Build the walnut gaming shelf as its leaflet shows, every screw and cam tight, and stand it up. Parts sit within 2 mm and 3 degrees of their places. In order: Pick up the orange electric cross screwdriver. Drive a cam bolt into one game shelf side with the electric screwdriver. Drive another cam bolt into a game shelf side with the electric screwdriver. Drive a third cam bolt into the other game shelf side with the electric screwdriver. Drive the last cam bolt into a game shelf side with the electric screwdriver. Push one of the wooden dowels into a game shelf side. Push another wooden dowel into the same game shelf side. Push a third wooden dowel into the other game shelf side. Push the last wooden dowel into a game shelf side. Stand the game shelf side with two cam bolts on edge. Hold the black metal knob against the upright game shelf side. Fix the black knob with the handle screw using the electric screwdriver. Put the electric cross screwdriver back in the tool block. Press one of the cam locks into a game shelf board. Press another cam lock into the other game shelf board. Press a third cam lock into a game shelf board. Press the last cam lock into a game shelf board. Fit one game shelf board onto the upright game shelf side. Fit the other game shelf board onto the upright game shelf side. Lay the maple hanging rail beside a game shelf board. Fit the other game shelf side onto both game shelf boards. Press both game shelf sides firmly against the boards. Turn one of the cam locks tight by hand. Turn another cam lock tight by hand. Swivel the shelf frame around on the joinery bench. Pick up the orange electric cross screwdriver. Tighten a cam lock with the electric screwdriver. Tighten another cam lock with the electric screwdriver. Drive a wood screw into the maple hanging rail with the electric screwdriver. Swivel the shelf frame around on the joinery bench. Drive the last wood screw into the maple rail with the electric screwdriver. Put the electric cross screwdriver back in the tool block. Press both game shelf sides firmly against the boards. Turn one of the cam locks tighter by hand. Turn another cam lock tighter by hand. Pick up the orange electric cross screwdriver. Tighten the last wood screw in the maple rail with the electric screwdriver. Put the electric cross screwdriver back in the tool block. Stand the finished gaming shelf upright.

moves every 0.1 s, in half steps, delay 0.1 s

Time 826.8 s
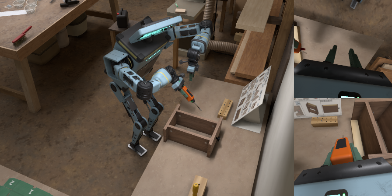C542 R556842630566565462465481408042e483786587 L566838674500600500540500592038e599773744

R462548503478488455500e485570494
R452546509478488455500e488576499
R440542518480486458500
R427540527479484462500
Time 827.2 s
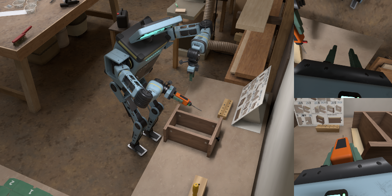C542 R546854632586533461467477408042e480801586 L567838674500600500540500592038e599773744

R414536532478484464500e471588509
R401534535479484468500e433608504
R390536528481488477500e395610501
R386536519482494483500e372598501
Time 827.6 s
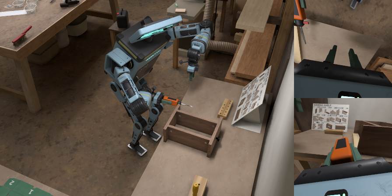C542 R526862639595506469472470409042e472821587 L567839674500600500540500592038e599773744

R385536506484502490500e356576505
R385538492489508495500e347554511
R386536480492512500500e343530517
R387536472493516504500e348512522
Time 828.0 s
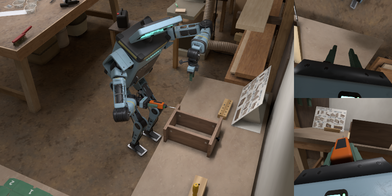C542 R500871640594498467468463413042e442838589 L567838674500600500540500592038e599773744

R408528473492516506500e379500521
R437518480495512505500e421496518
R467510490498506501500e460496511
Re486498505
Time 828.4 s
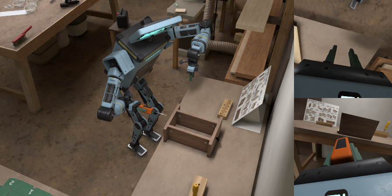C542 R482876635591500458462458418042e415839593 L566838674500600500540500592038e599773744

hold
R500498500
hold
hold
L501500496500498500506
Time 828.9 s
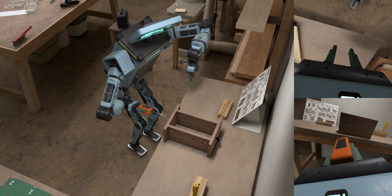C542 R481876635591500458461458418042e413839594 L566838674500600500540500592038e599773744

L503506478495486503500
L505516454490470506500
L511524424487450511500
L513530404484436515500
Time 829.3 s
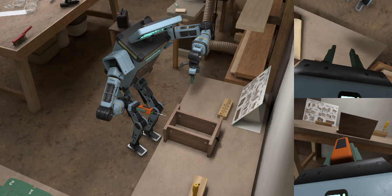C542 R481876635591500458461458418042e413839594 L568841664496600493518507598044e599776739

L516532395483432518500e494528451
L514532394483432520500
L514532394484432523500
L516532393485432525500
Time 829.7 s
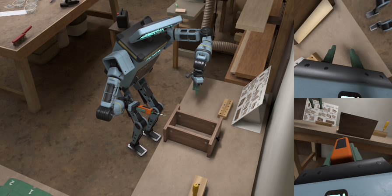C542 R482876635591500458461458418042e413839594 L570848644489597480472516595044e598781730

L516532393487432528500
L516532395486434530500e477542443
L515532397488436532500e473542444
L513530404490442533500e470542447
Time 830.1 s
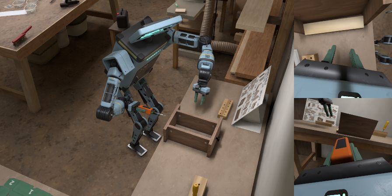C542 R482876635591500458461458418042e413839594 L574856618481591463423510563044e592793715

L510522428492456525500
L508512452494472515500
L506504477496486507500
hold
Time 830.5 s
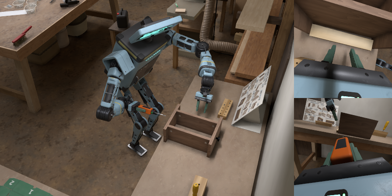C542 R482876635591500458461458418042e413839594 L575859607479587455410500543044e587798708

hold
hold
L500514500500502500500
L499532498
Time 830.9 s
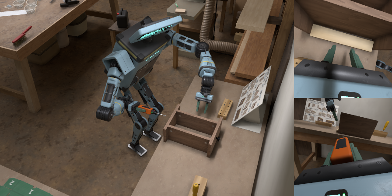C542 R481876635591499458461458418042e413839594 L575860607479587455410500543044e587799708

L499554498500504500500
L499564498500504500500
L498560493
L494546490
